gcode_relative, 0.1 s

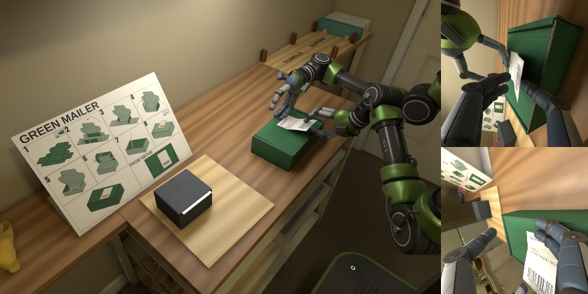R 606 -16 119, 8 76 -64, -4 -64 -77, 62, tips 0 -39 145, 12 40 147, -12 41 147. L 484 -40 115, 88 5 -47, -47 -3 -88, 15, tips 0 17 145, 12 -14 146, -12 -16 146. Base. Camera 191 731 720, 49 -55 -68, -74 -67 1

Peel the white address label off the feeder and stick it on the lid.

T1 G91 G1 X-2.3 Y-0.2 Z2.6 A0.0 B0.0 C0.0 S74.8
T2 G91 G1 X-0.1 Y0.1 Z-0.4 A0.0 B0.0 C0.0 S14.4
T2 M100 (index) 0.0 1.3 0.1
T2 M100 (middle) 0.0 1.0 0.0
